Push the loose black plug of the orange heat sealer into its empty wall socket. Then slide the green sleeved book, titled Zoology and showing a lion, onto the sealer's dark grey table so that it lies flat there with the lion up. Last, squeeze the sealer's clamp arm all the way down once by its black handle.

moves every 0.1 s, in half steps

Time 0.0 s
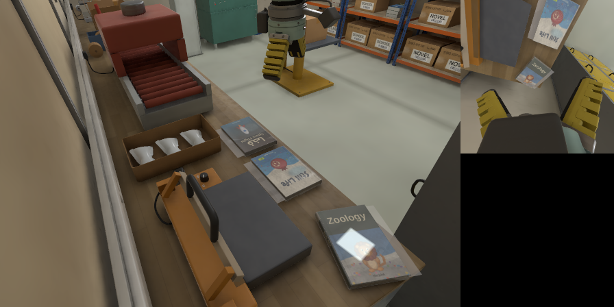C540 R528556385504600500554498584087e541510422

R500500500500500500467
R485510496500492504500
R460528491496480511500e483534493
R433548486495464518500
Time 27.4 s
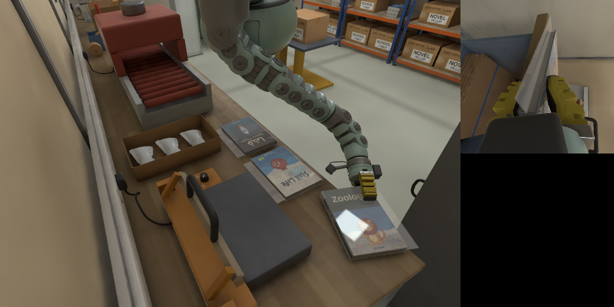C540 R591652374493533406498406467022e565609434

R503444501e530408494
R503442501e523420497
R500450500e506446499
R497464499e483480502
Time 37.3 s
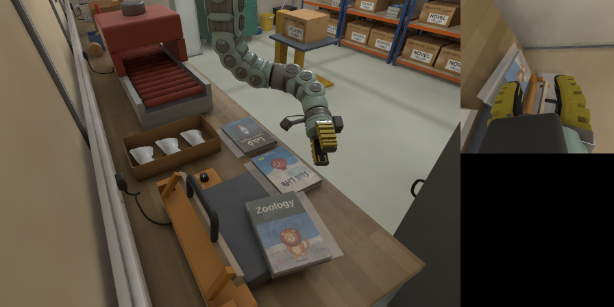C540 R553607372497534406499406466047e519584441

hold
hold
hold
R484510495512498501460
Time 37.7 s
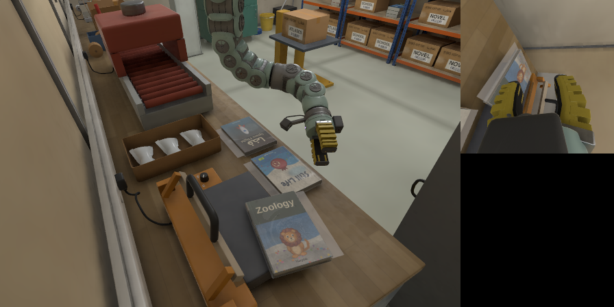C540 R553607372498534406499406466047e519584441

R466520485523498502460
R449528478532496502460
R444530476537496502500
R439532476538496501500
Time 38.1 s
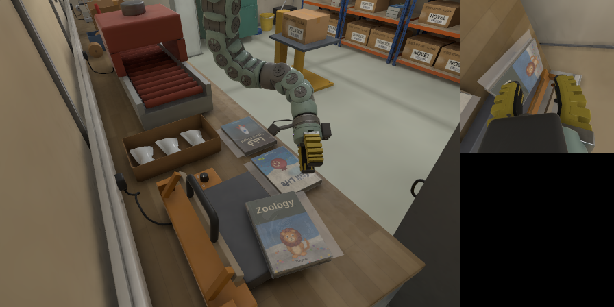C540 R543612368499554416502416446047e514583440

R438534477538496501500
R440532478540494500500
R439532481541492502460
R442532482541492502462
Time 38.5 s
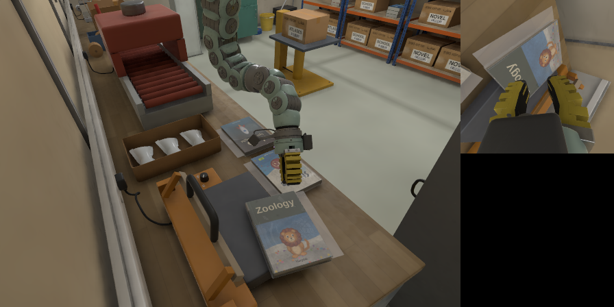C540 R531619363502575434505434425025e506582433

R442530482538492501500
R445528483538492499500
R448524485534494501500
R457520490529494499500
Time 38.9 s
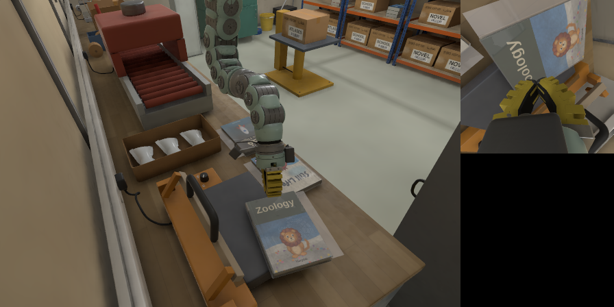C540 R520625359504589454510454412000e499580422

R470514493520496499500
R482508495511498499500
hold
hold
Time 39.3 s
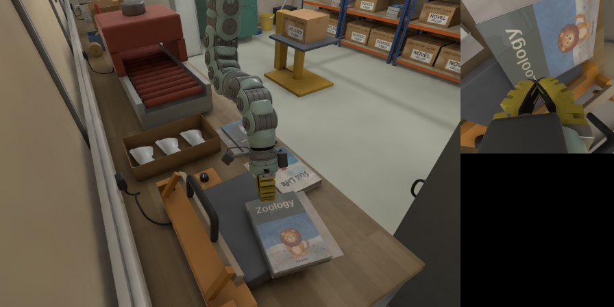C540 R516626358505591460511459409000e497579418

hold
hold
R500504500
R499520503
R500538504
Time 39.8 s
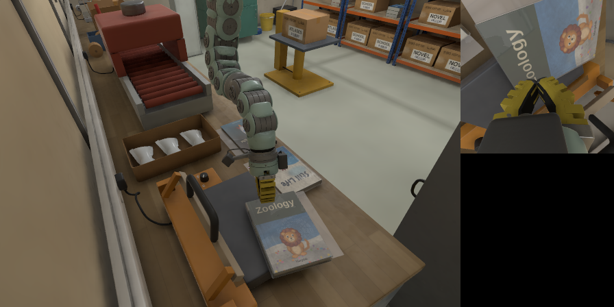C540 R516628359505591460511459409000e497579418

R501546506
R500542504
R499528503
R500516500500500500500
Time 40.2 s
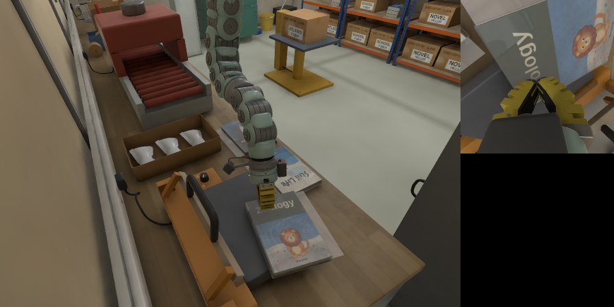C540 R517635359505591460511459409000e498581418

hold
R497508504
R484506508
R468506511
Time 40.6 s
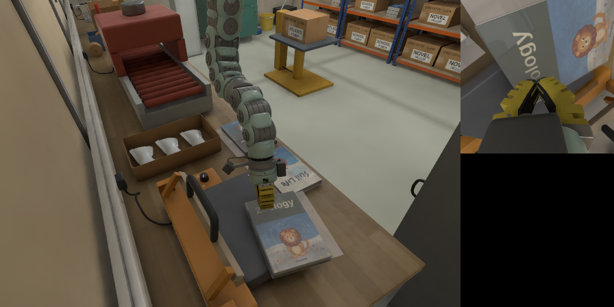C540 R515634359505591460511459409000e497581418

R454508516
R455508518
R455508518
R454508516
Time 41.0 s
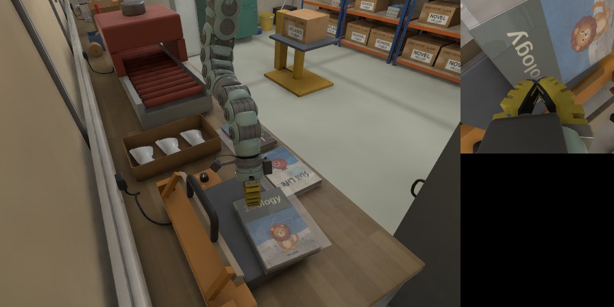C540 R507635362506591460511459409000e491581422

R457506517
R455506518
R455508518
R456508515
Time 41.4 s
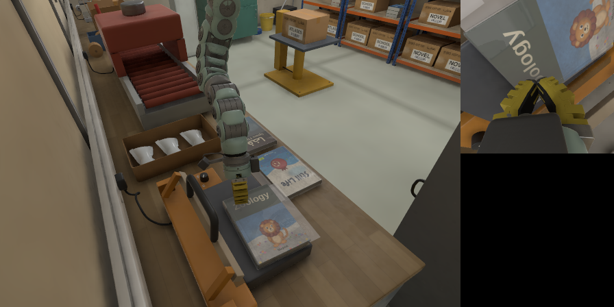C540 R499635364506591459511459409000e485581425

R457508517
R461508515
R472506511
hold
